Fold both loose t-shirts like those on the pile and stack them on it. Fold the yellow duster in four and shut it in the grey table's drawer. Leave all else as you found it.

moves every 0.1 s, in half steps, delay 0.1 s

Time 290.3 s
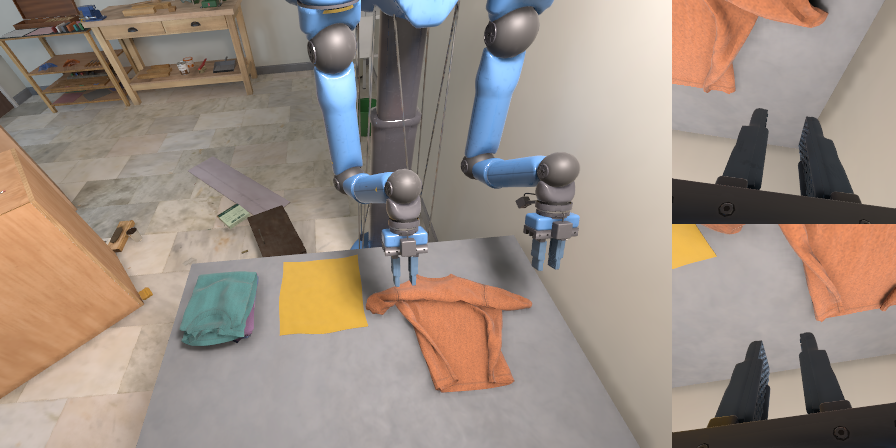C548 R529663356502587450600500505028e499656446 L614663363502586450600500506028e601657458

B466501500
B483500500
hold
hold
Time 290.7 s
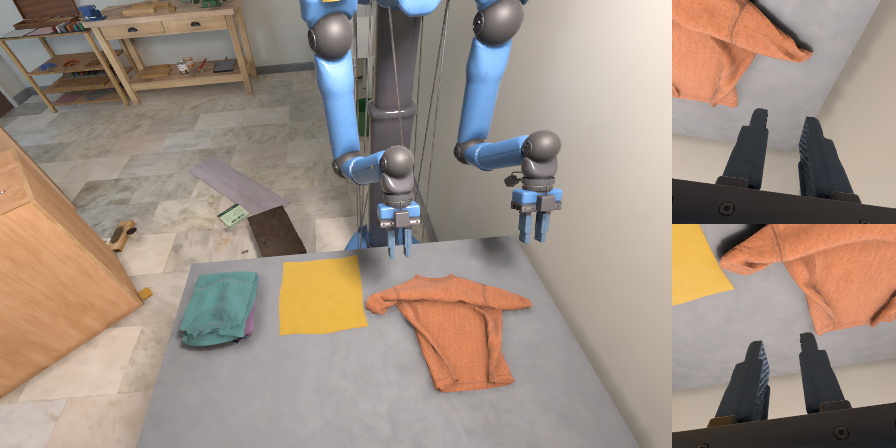C548 R529662366502586449600500506028e499656455 L613662374503586449600500506028e601657467

hold
hold
hold
hold
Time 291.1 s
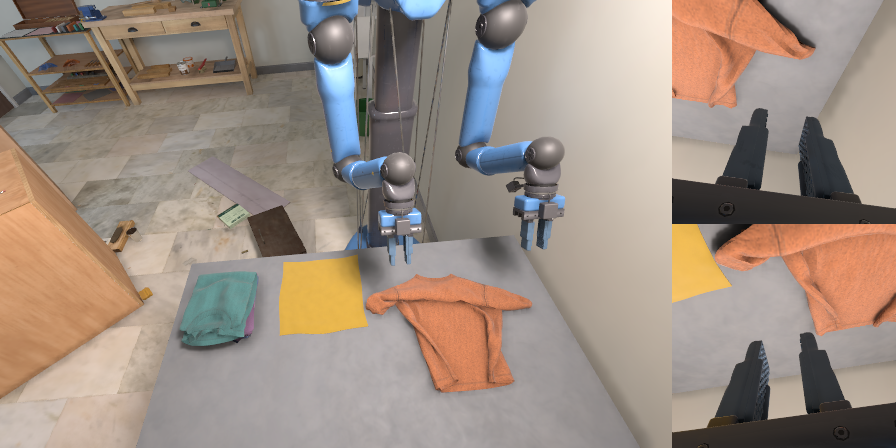C548 R529663365502587450600500506028e499656454 L613662372503586450600500506028e601657467

hold
hold
hold
R503504503501492501500 L493504501501508499500
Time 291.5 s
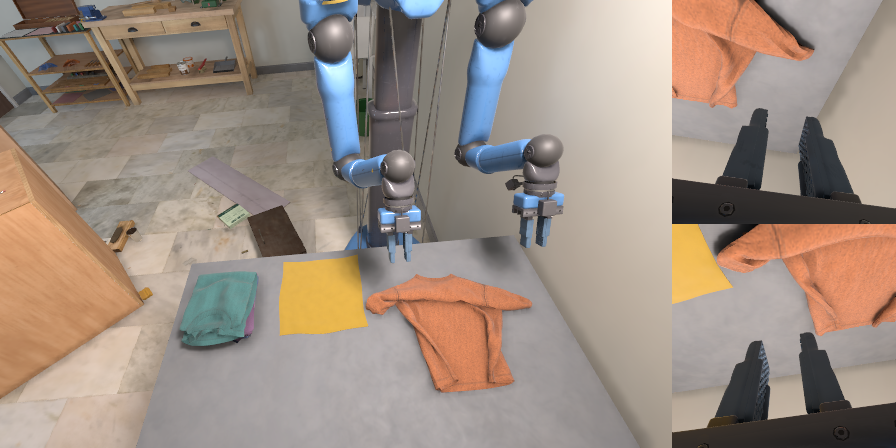C548 R529663364502587450600500506028e499656455 L613663372503586450600500506028e601657467

R504506510501484504500 L484506506500516497500
R506510513501476504500 L476510506500524494500
R508514512503468506500 L470516505502530493500
R508518512502464509500 L469520504505534493500
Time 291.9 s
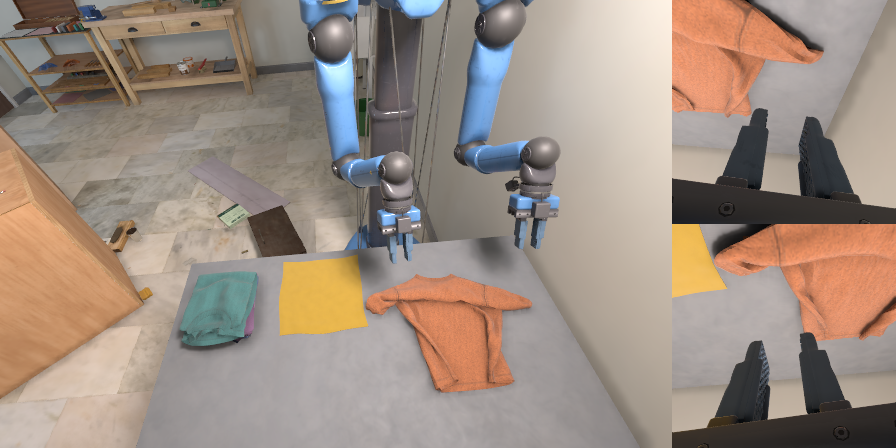C548 R530665367508587452597504523028e498656457 L608665373497587450599496488028e600657469

R508520512502464509500 L469522501505534493500
R509520513504466507500 L470520503502534493500
R509520513504466507500 L470518505502534493500
R509520513501464507500 L473518506502534493500
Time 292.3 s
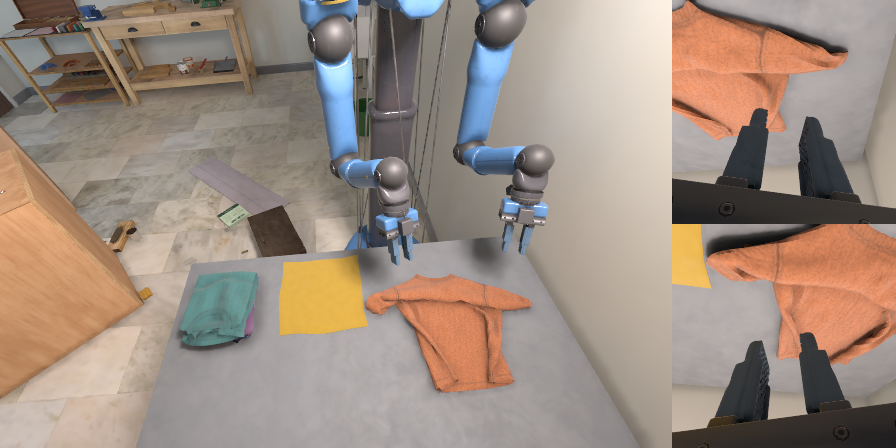C548 R532670369515589457587509548028e496656459 L602670373490588455592492463028e600657469

R509520513501464507500 L473520503502534493500
R508520512504466507500 L476522503503534495500
R508522509504466507500 L477522502505534493500
R510522508504464507500 L479522500503534492500
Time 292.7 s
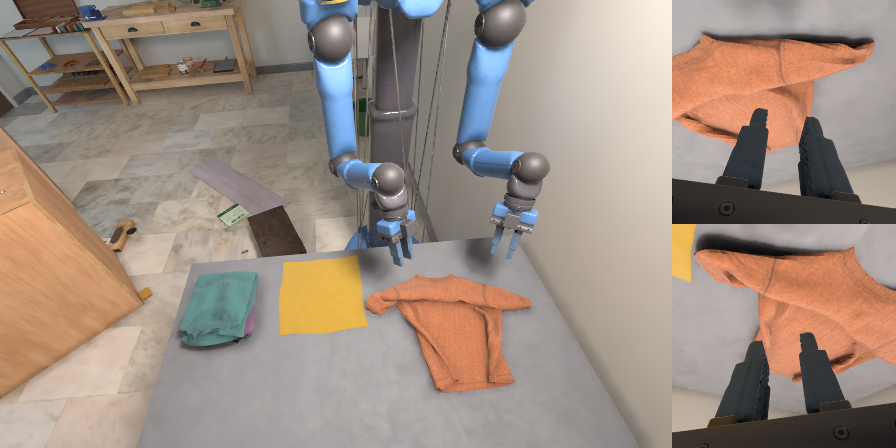C548 R534675372520591464570512570028e496657460 L596675374483590460579488440028e600657469

R508522509504464507500 L480522502502534493500
R508520509502466509500 L483522505502534493500
R508522509502468509500 L483522505502534493500
R510522508503470506500 L484522503505534493500
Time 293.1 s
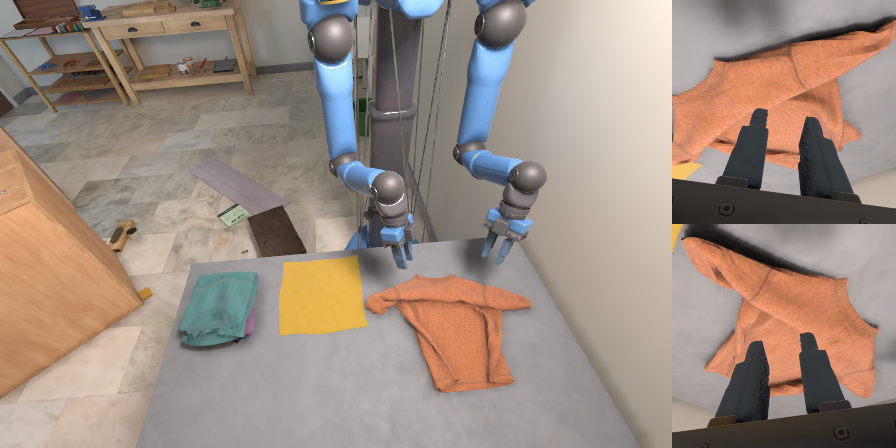C548 R536680374523593472548514586028e496656459 L592680374479592467560485421028e600657467

R508522506503470506500 L486522502505534493500
R508524506503470506500 L484524501502534493500
R507524507503470506500 L486524502502536493500
R507524507501470507500 L487524504503536492500
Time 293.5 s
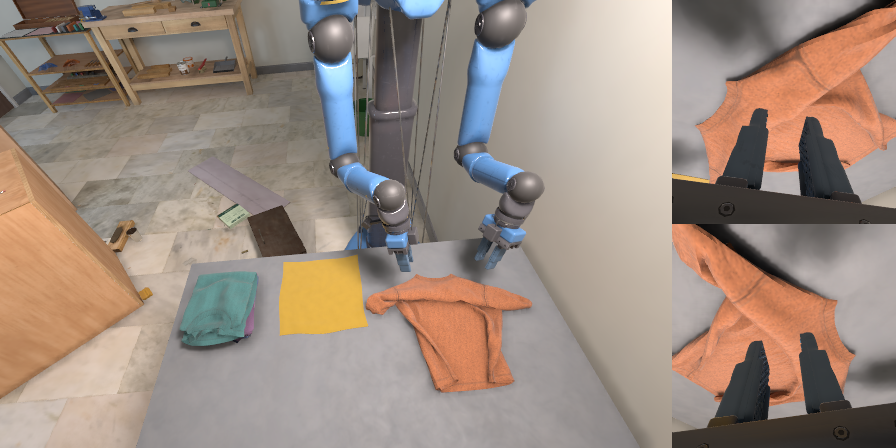C548 R537685375525595479527514595028e496656458 L589685375476594475536485408028e600656465

R507524507501472507500 L487524504503534492500
R508524506503472506500 L489524502502534493500
R508524506503470506500 L490524501502536493500
R508526506504470507500 L490526501503536492500
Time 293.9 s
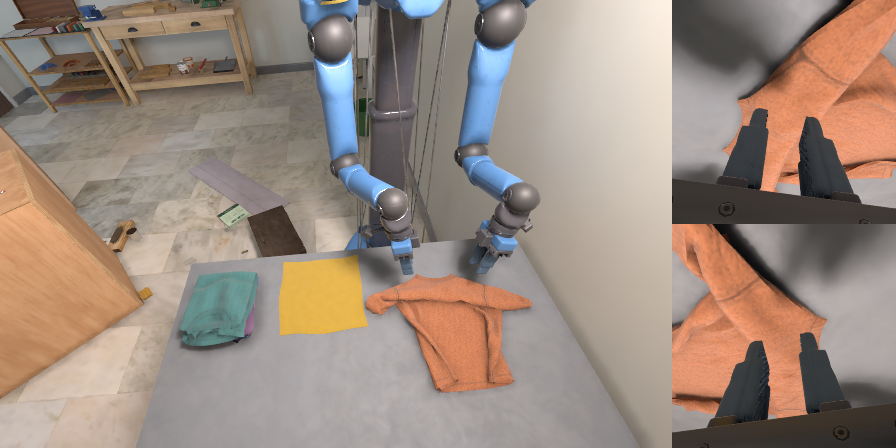C548 R539690377524596486504514599028e497656457 L586691375476596484509485401028e599656462

R508528506504470507500 L492526500503534492500
R507526505503470506500 L492526500502534493500
R507526505501470507500 L493526501502534493500
R507526505501470507500 L496528501503534492500
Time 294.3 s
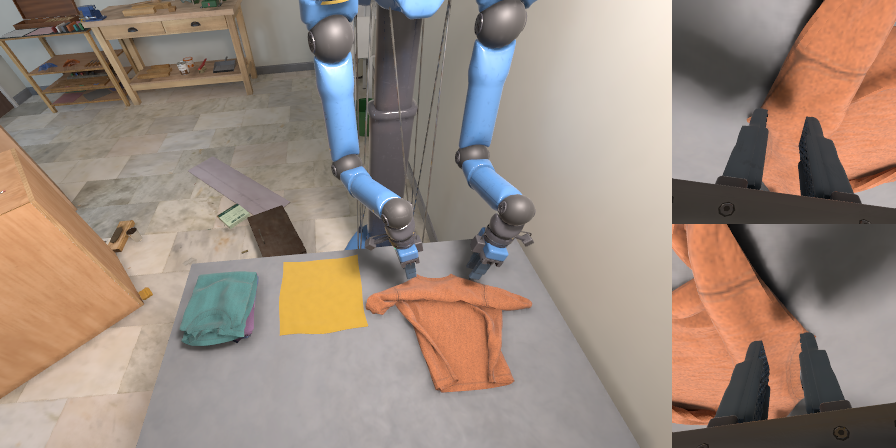C548 R541697378521598493480511597028e498656454 L584697375479597492482488402028e599655458

R507526505503472506500 L497526500505534493500
R505522503503478506500 L497520500503528495500
R504516502501484504500 L500514500502520496500
L500508500
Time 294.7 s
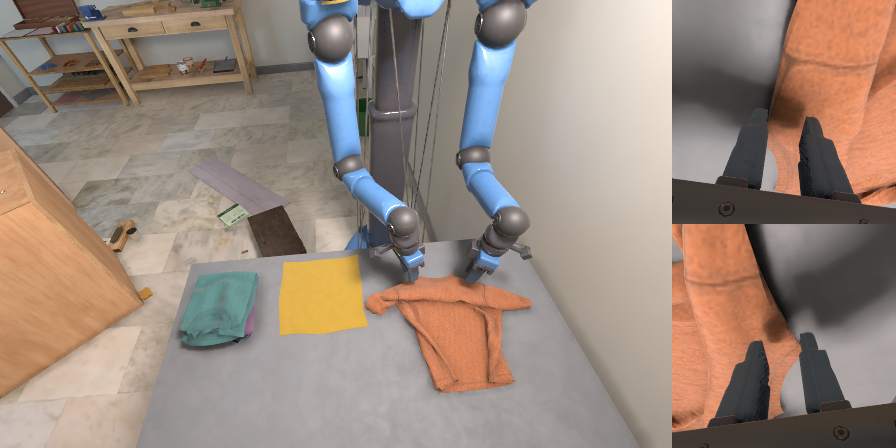C548 R542702379517598498462508592028e500655452 L584702375482598499460492409028e598655455

R500502500500498500500
hold
L500498500
hold
L500500500500502500500
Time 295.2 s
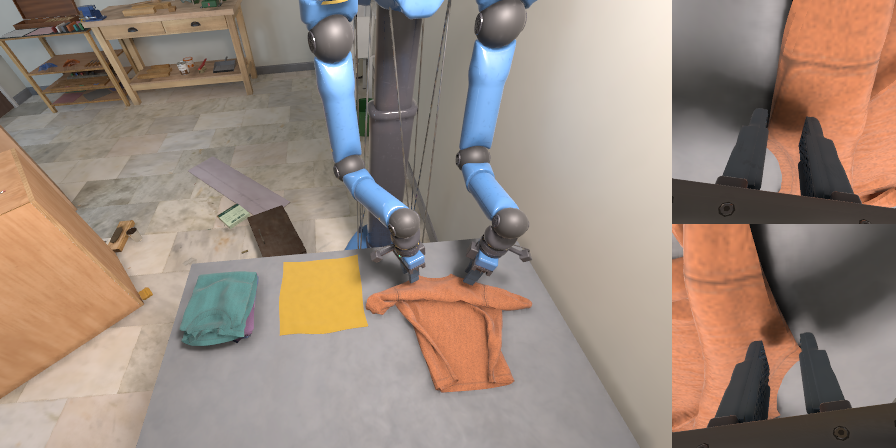C548 R542702378518598498462509592028e500655452 L584702375482598499460492409028e598655455

R500502500500498500500 L500502500
R499510499500494500500 L501510501
R497518497500488500500 L500518503499498499500
R496526496500484500500 L501528504
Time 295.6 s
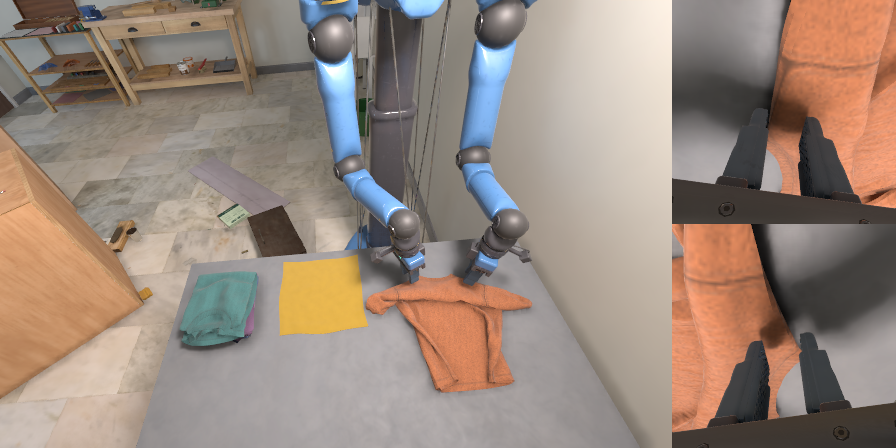C548 R542704378518598499459509591028e500655451 L584703375482598499459492409028e598655456

R496528496500484500500 L501528504500498500500
R497522497500488500500 L500522503
R499512499500492500500 L500514503
R499504499
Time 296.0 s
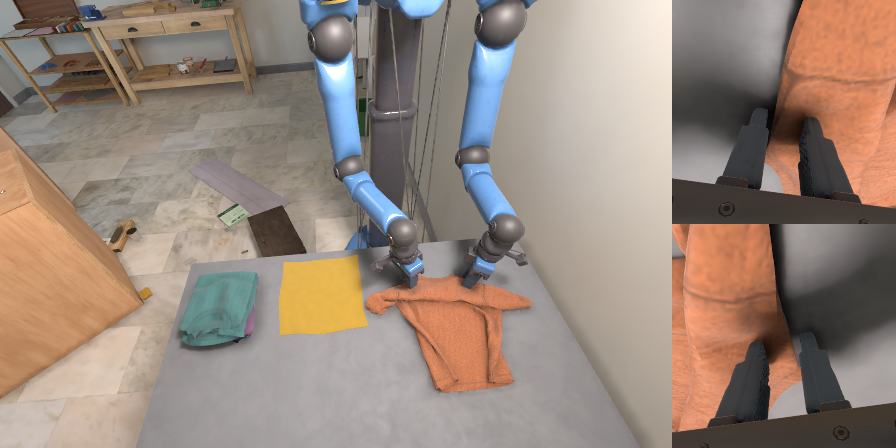C548 R541709377518598501450508586028e500655450 L584709376482598499461492408028e598655457

hold
L500500500
hold
R500502500
R500504500 L500502500
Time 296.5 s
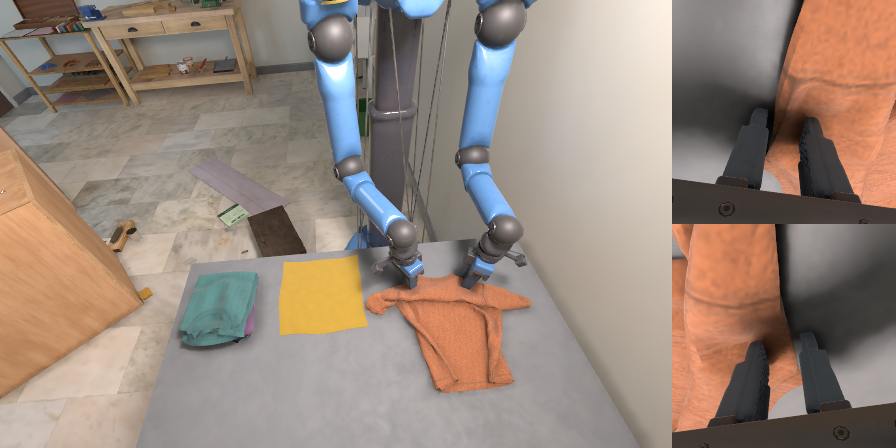C548 R541709377518598501449508586028e500655450 L584709376482598498461491408028e598655457

R500506500 L500504500
R500506500
R499506501
L500504500
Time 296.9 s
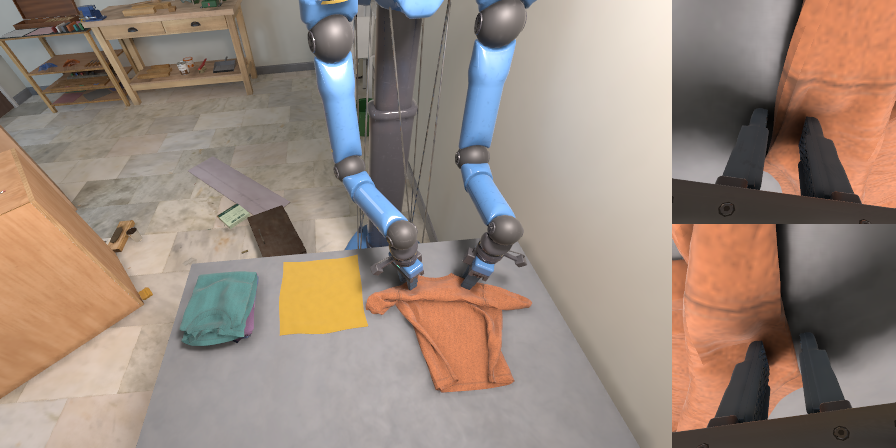C548 R541710377518598501449509586028e500655450 L584710376482598498461491409028e598655457

L500506500500500500500
hold
R500506500500500500496 L500504500500500500495
R501506499 L499504499
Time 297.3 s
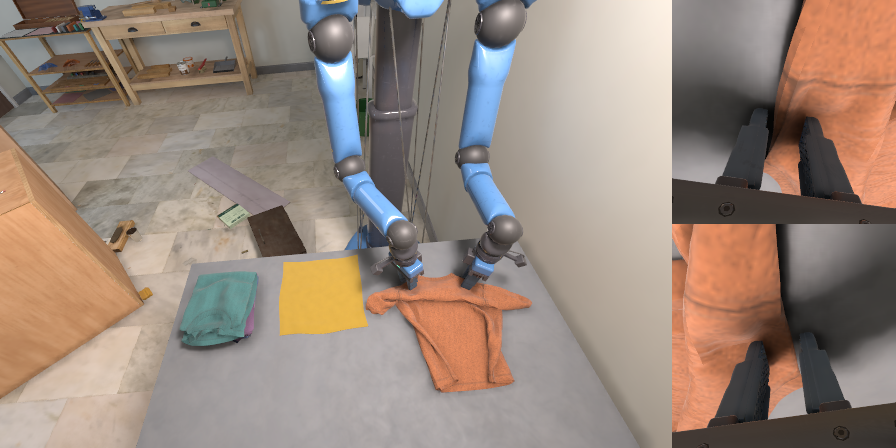C548 R541710377518598500449509586028e500655450 L584710376482598497461490409028e598655457

R503506497501500499491 L497504497503500500490
R503504495 L497504494
R505504493500500500486 L497506494501500499493
R503504495 L499504496
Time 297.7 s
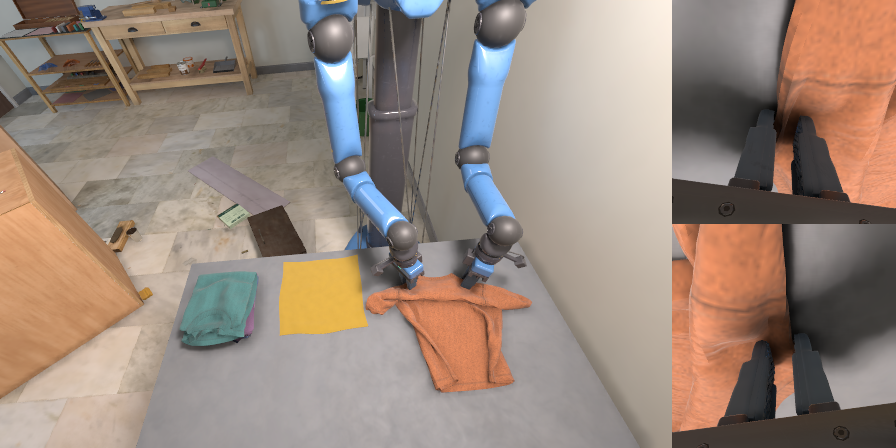C548 R542710376518598501449509586014e500654449 L583710375483598498461491409014e598655456

R503506497500500500495 L499504496501500501494
R503506497
R501506499501500499497 L499504496501500499497
R502506496 L497506494
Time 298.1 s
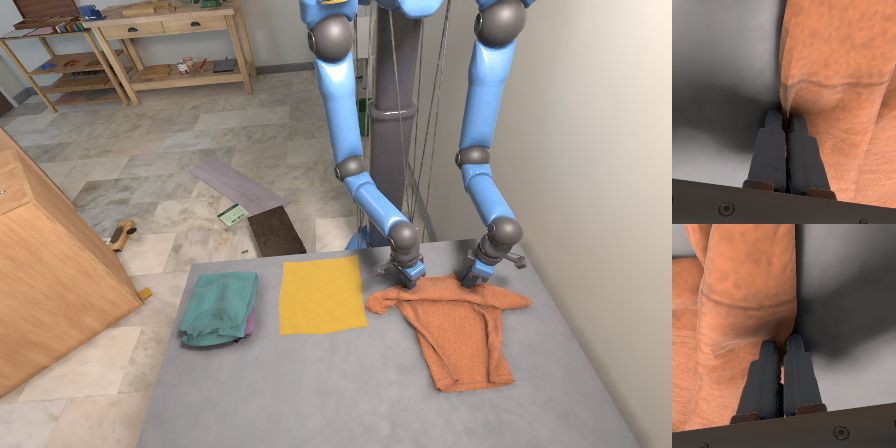C548 R542710375518598500449509586004e501654449 L583710374483598498461491409002e598655455

R502506496 L497506494
R502506496 L497504494
R502506496 L497506494
hold
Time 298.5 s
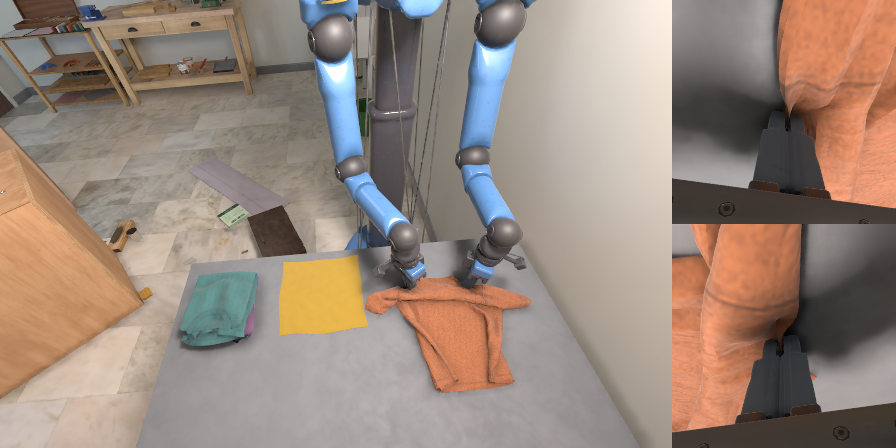C548 R543710375518598501449509586004e501654448 L583710373483599498461491409002e598654454

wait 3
R501504499
hold
hold
R501494499499500501500 L500494500499498501500
R501482499496502498500 L500482500497498503500
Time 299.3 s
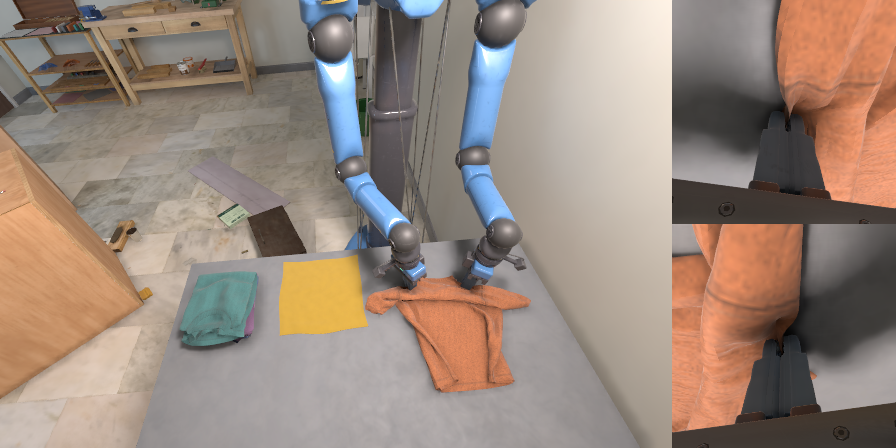C548 R543709375518598500449510586004e501654448 L583709373482598497461490408002e598654455

R501468501495504497500 L500468503494498505500
R501458507493504495500 L501456507491496505500
R499458511490504495500 L501456513491496505500
R499462514490504495500 L501462516491496505500
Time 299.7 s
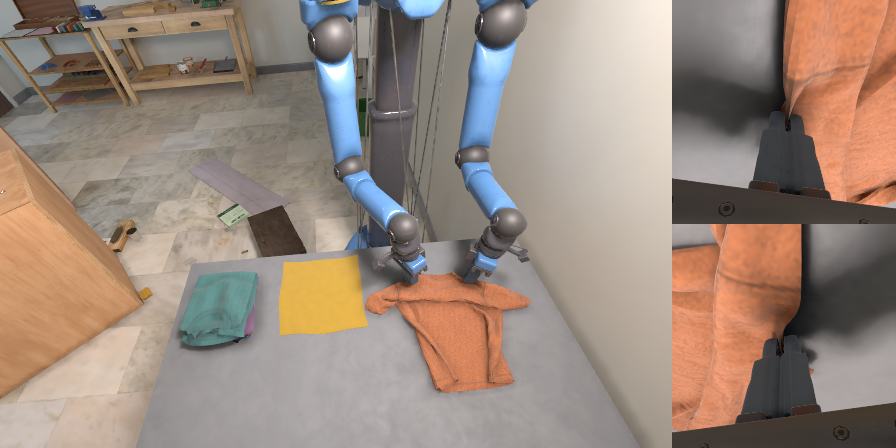C548 R543701376521598494452516586004e499655452 L583701375479597491464484408002e598655459

R502466520489506494500 L502466523488496505500
R503470524486506491500 L503470530487496506500
R501476528485506492500 L502476536485494508500
R501484531485506492500 L501484540484494506500
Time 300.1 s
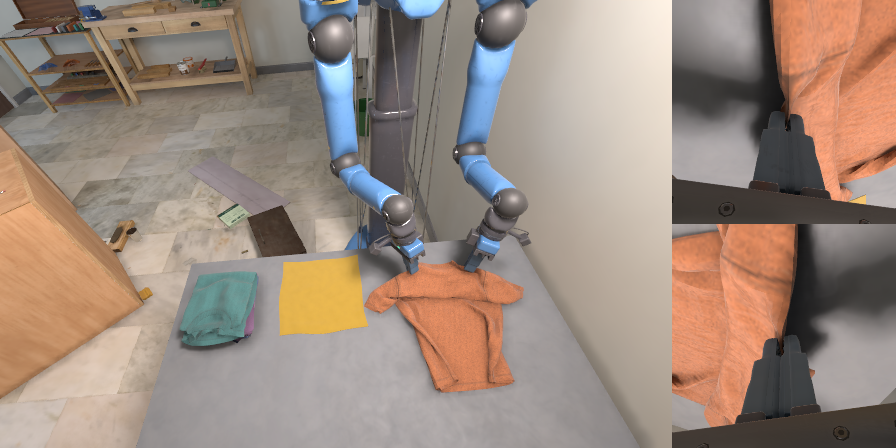C548 R543695381526595483457527586004e496657461 L583694381475595481468473409002e599657470

R500496533486506494500 L501498540484496506500
R501508534486504494500 L499508538484496506500
R501516534486504491500 L501516537485496508500
R500522533486504491500 L500522535485496508500
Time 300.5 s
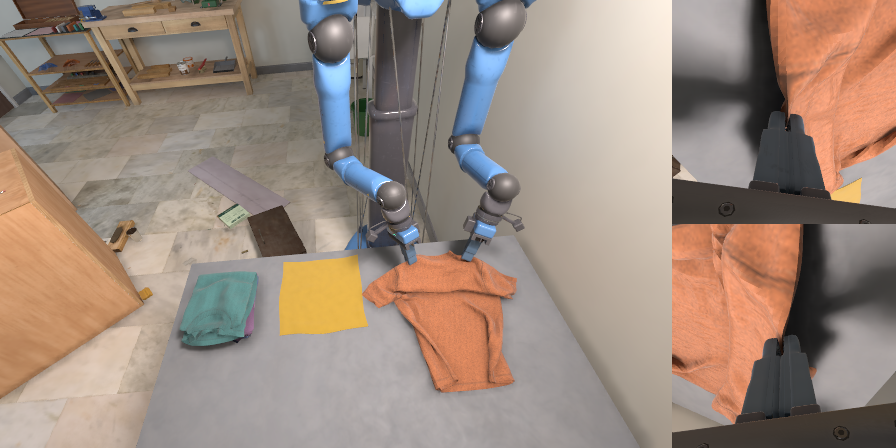C548 R543696388530591472462538585004e489657474 L583695389472591469473461412002e599657486

R500524530485504492500 L498524534486496505500
R499526525485504492500 L498526531486494505500
R500528524486504494500 L500528527484494506500
R499530523486506494500 L500532524486496505500
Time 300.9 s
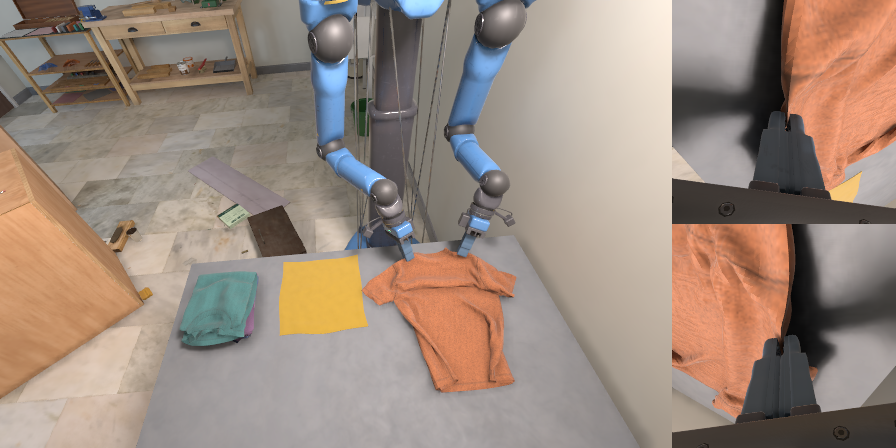C548 R543701394534586462467549581004e483656485 L583701396469585458478450416002e598654501

R498528515489504494500 L499528520490498504500
R498522510493502495500 L499522514491498502500
R500512506 L501512507496498501500
hold
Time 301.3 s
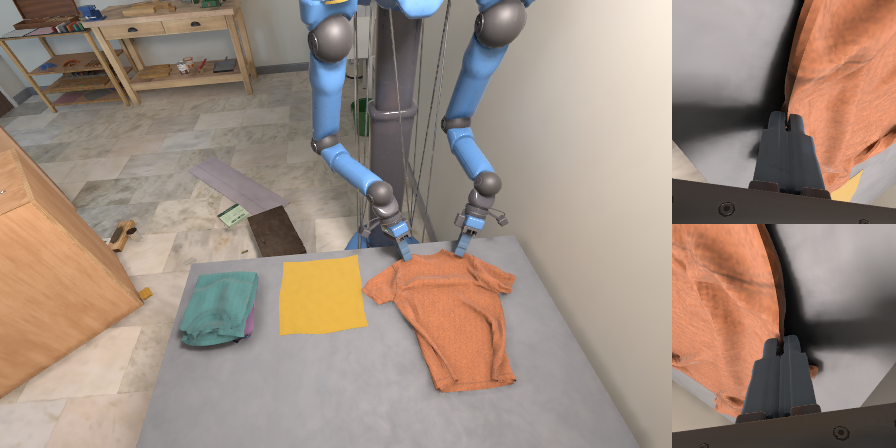C548 R543706397536582456471555579004e479654490 L583706399469582452480445419002e598652507

hold
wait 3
L499500499
hold
L499500499
